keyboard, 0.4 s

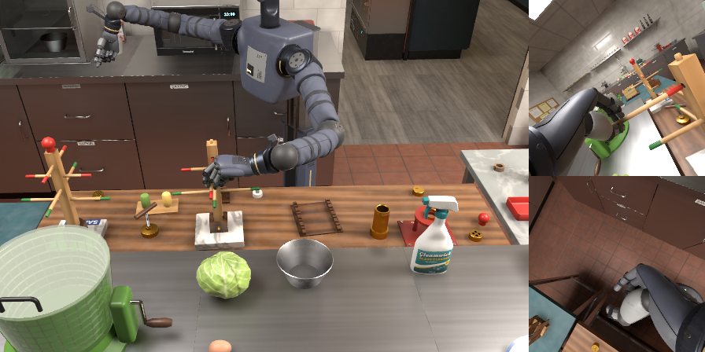R -697 771 1930, -35 63 -69, -15 69 70, 18, tips 15 23 124, 15 70 125, 7 43 74, -10 40 66, -21 39 59. L -157 804 1115, -57 82 6, 82 57 4, 6, tips 14 -36 125, 23 -57 125, 6 -57 126, -10 -42 59, -22 -41 53. Base. Camera 1127, -1 57 82, 100 2 0

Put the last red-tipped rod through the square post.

L> a1 w8 x6
